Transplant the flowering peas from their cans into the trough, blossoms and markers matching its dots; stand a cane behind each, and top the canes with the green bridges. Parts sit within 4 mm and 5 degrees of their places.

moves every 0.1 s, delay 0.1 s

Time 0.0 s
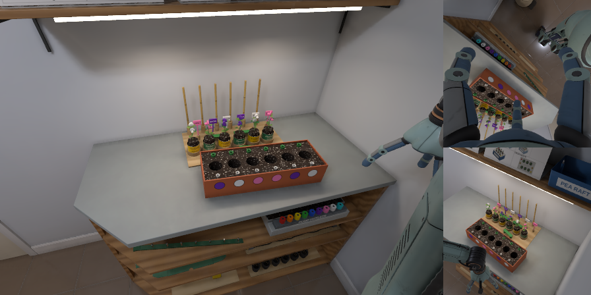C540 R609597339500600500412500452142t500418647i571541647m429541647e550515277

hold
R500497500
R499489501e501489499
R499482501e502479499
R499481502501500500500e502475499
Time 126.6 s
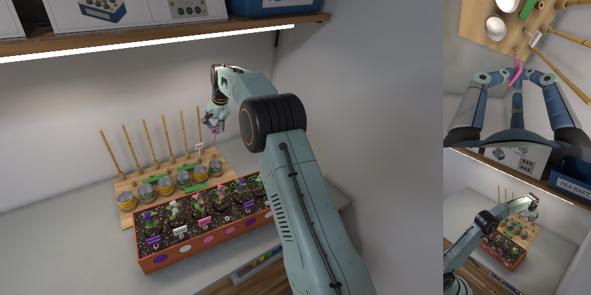C540 R491626428488597523455474586003t500486646i507504644m495504646e521556333

R511480449497501498500
R510480450496501498500
R510480450496501499500
R511480449496501499500
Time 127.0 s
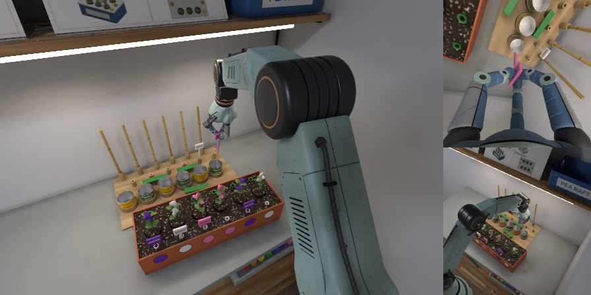C540 R495616406490598520456478587003t500486646i507504644m495504646e524535315

R511479449496501498500
R510479450496501498500
R510480450496501499500
R510480450496501499500
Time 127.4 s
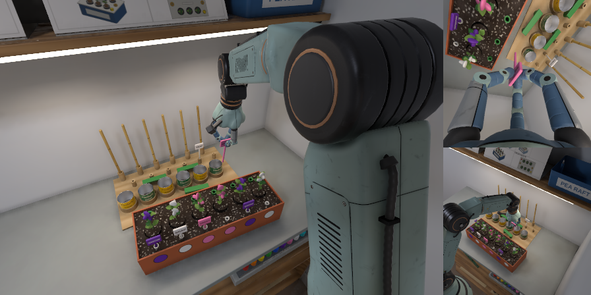C540 R500607384492598516457482589003t500486646i507504644m495504646e529522296

R510480449496501498500
R509486449496501498500
R509494449496501498500
R506512456495501498500
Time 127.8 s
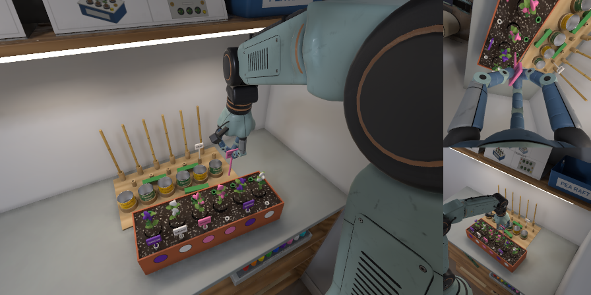C540 R505600361494599512458487590003t500486646i507504644m495504646e534514276

R501530467495501498500
R498542480496501498500
R496544490496501498500
R496536496
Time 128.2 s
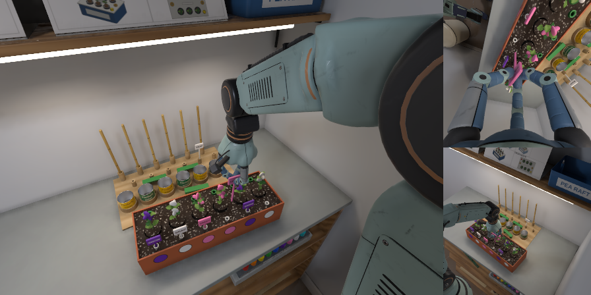C540 R506614348497600507459493591003t500486646i507504644m495504646e535513270

R497525498
R499513499
hold
R500500500
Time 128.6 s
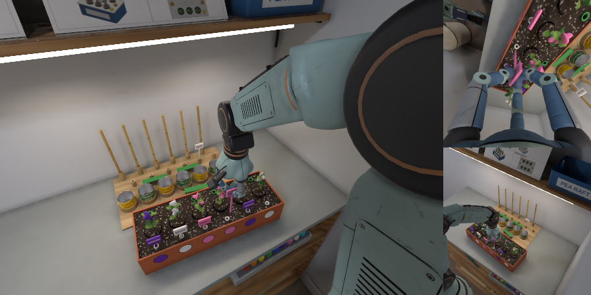C540 R505623347498600505460495591003t500486646i507504644m495504646e533514275

hold
hold
R494504498500499498500
R489508496500498496500
R490512497500499496500
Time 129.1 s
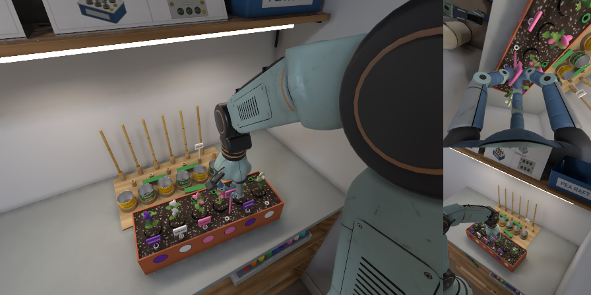C540 R503624347500600505459495591003t500486646i507504644m495504646e533514276

R494514498501499498500
R498516499
R500517500500500500500
R500521500
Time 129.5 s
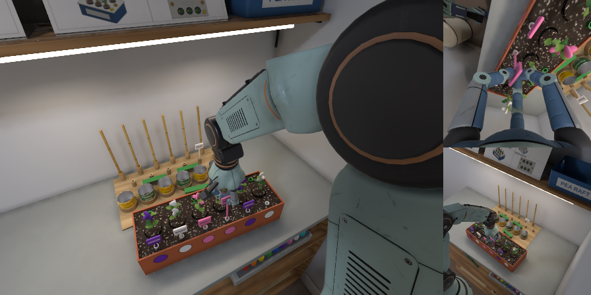C540 R501631346503600506457496590003t500486646i507504644m495504646e530515279

R500525500
R500526500
R500525500
R500520500
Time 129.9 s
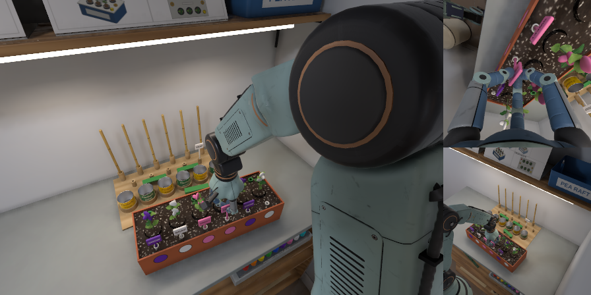C540 R501641346503600506457496590003t500486646i507504644m495504646e527518285

R500514500
R500507500
hold
hold
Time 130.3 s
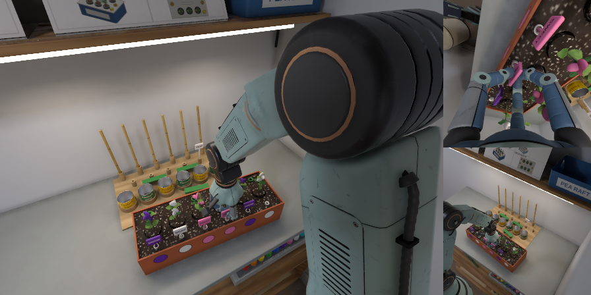C540 R501647346503600506457496590003t500486646i507504644m495504646e525519290

Rt500506497i495497497m507496496
Rt500502499i498499499m502499499
Rt500499500i501501500m499500500
Rt500497500i503502500m497501500
Rt500496500m497502500
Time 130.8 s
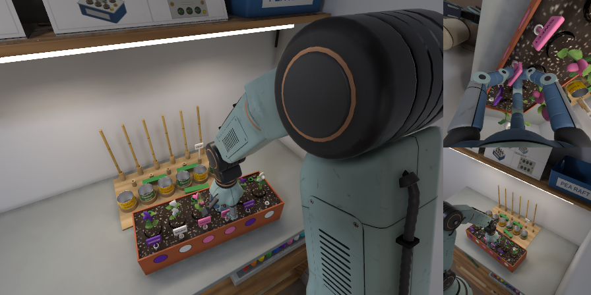C540 R501646346503600506457496590006t500485647i508505645m494504646e525519290

Ri502501500
Rt500499500i502501501m494503500
Rt500502500i503501501m494503500
Rt500502500i504501501
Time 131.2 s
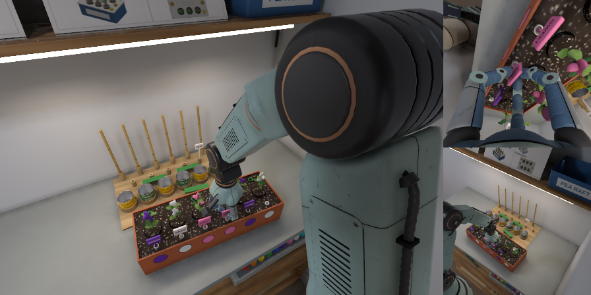C540 R501646346503600506457496590013t500482647i511507645m490507646e525519290

Rt500501500i503501501m497501501
Ri502501501
hold
Rm499500500
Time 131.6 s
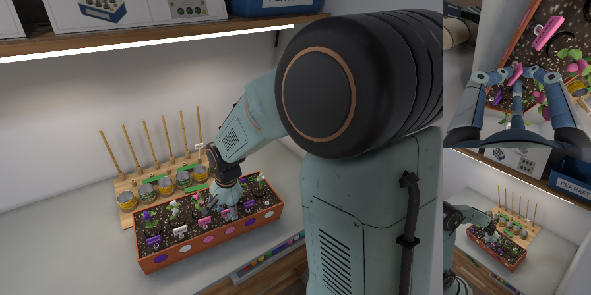C540 R501646346503600506457496590017t500483646i514508646m486508647e525519290

hold
hold
hold
hold
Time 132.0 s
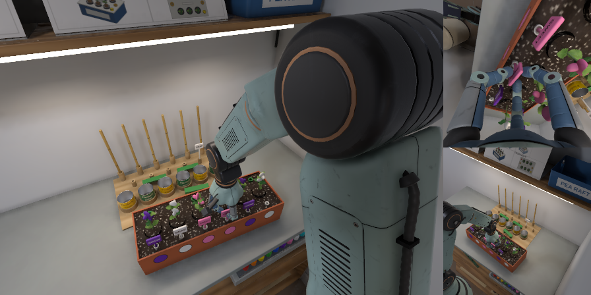C540 R501646346503600506457496590017t500483646i514508646m485508647e525519290

hold
hold
hold
hold
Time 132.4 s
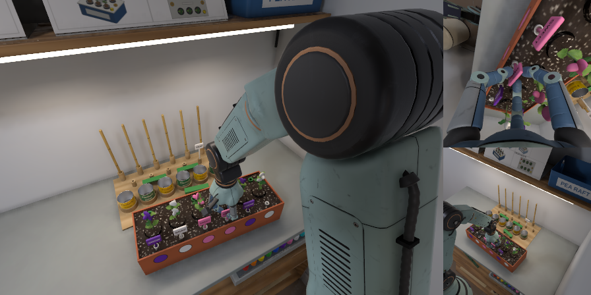C540 R501646346503600506457496590017t500483646i514508646m485508647e525519290

hold
hold
hold
R500491500t500495500i505503500m496502500
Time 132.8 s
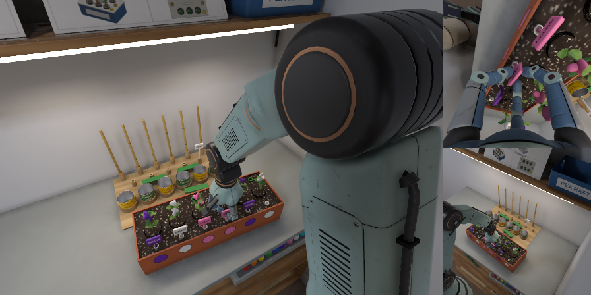C540 R501646346503600506457496590017t500483646i514508646m485508647e525519290

R500480500t500494500i506504500m495503500
R500466501i505503500
R500457503501500501500
R500458507502499502500
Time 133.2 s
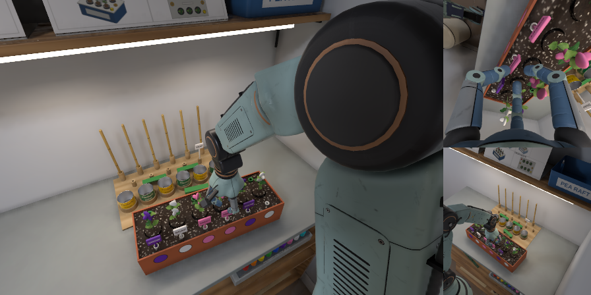C540 R501635346502600506457495590028t500478647i519511646m481511647e528517284

R499464513503499502500
R497479522503499502500
R494493531502499502500
R490500542502499502500
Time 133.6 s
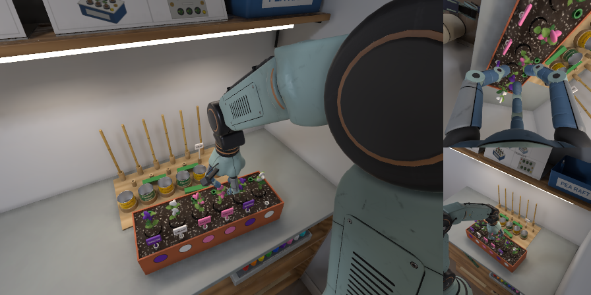C540 R500623354499599510456490589029t500477646i520511646m480511647e531515278

R487501549503499502500
R486501552503499502500
R485501552503499502500
R484504552504500502500
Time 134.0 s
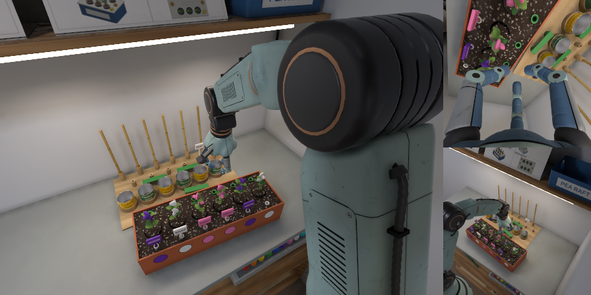C540 R494623375496599513455487589029t500477646i520511646m480511647e526520292

R483507550504500502500
R481509550504499503500
R480512550504499503500
R480514549504499502500
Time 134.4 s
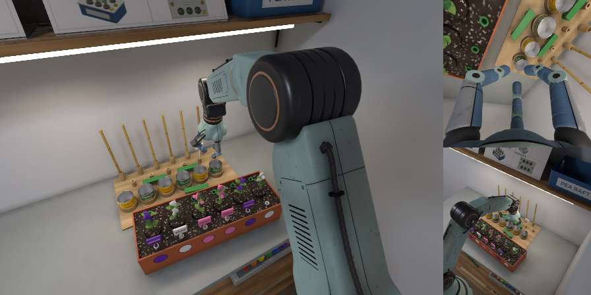C540 R486626397493598517455481587029t500477646i520511646m480511647e521531309

R480516548504499502500
R479518548504499503500
R479518547504499503500
R481517545504499503500
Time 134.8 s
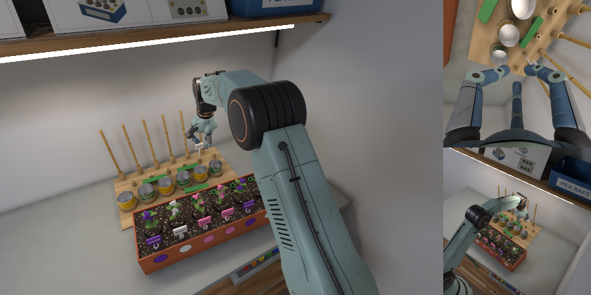C540 R477633418489597521455476586029t500477646i520511646m480511647e515547324

R482516540
R486513530503500502500
R491509520
R496503510
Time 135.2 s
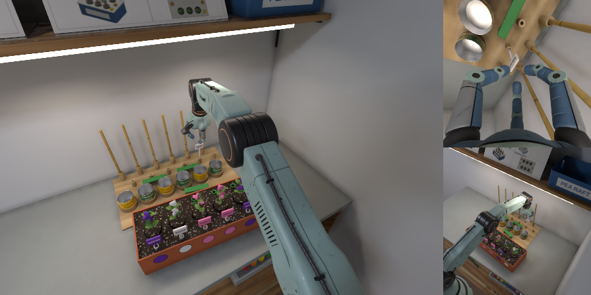C540 R470639433487596524455472585029t500477646i520511646m480511647e511569336

hold
hold
hold
hold
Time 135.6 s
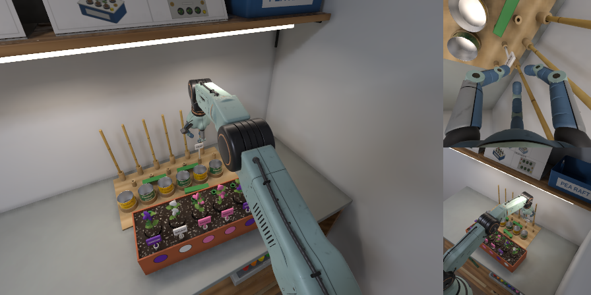C540 R470640435486596525455471585029t500477646i520511646m480511647e510573338

R501508502
R502516503501499500500
R502521502
R502521501500500500500
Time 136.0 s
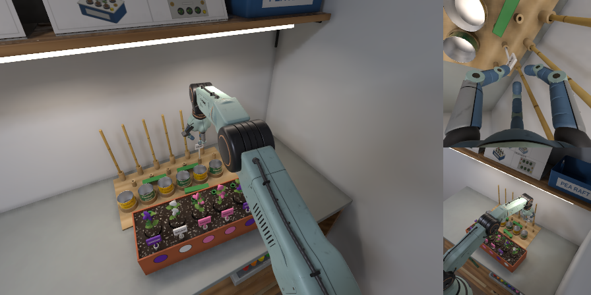C540 R470644436486596526454471584029t500477646i520511646m480511647e510574339

R501519501
R500516501
R500509500
hold
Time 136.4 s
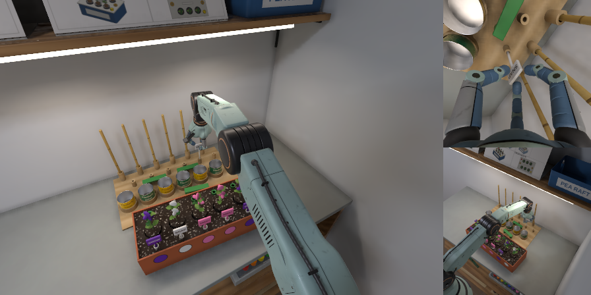C540 R470652436486596525455471584029t500477646i520511646m480511647e510577340

hold
Rt500505500i496498500m504498500
hold
Rt500505500i496498500m505497500
Rt500505500i496497500m505497500
